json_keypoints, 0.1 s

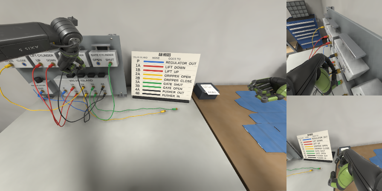R 411 -438 1087, 15 77 -62, 98 -18 1, 15, tips 17 25 106, 17 68 107, 6 43 74, -10 40 66, -21 39 59. L 593 313 1112, 50 -12 -86, 0 -99 15, 1, tips 14 -34 107, 19 -55 108, 7 -46 62, -10 -43 56, -22 -42 51. Base. Camera 105 -3 1344, 76 -1 -65, -2 -100 0
{"right": {"points": [393.4, -530.2, 1162.1, 394.1, -434.8, 1087.1, 428.7, -441.2, 1087.5], "thumb": [16.6, 25.5, 105.9], "index": [17.2, 67.8, 107.2], "middle": [6.0, 43.3, 74.1], "ring": [-10.2, 40.2, 66.1], "little": [-21.4, 38.7, 59.3]}, "left": {"points": [532.9, 327.6, 1214.9, 593.0, 302.1, 1113.6, 592.9, 323.2, 1110.5], "thumb": [14.3, -34.2, 106.7], "index": [18.5, -55.5, 108.5], "middle": [6.7, -45.7, 62.0], "ring": [-10.2, -43.2, 55.9], "little": [-21.8, -41.8, 50.9]}, "base": [0.0, 0.0, 0.000]}

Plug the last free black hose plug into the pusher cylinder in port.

{"right": {"points": [393.5, -530.1, 1162.1, 394.0, -434.7, 1087.2, 428.8, -441.2, 1087.5], "thumb": [16.6, 26.0, 105.5], "index": [17.1, 67.6, 107.2], "middle": [6.5, 43.2, 74.6], "ring": [-10.3, 40.1, 66.1], "little": [-21.0, 38.8, 59.3]}, "left": {"points": [534.8, 325.7, 1222.3, 595.2, 300.8, 1121.1, 595.1, 320.6, 1118.2], "thumb": [16.3, -41.2, 103.7], "index": [20.5, -46.5, 103.5], "middle": [6.7, -44.7, 63.0], "ring": [-10.4, -43.3, 55.9], "little": [-21.3, -41.7, 51.0]}, "base": [0.2, -0.1, -0.001]}
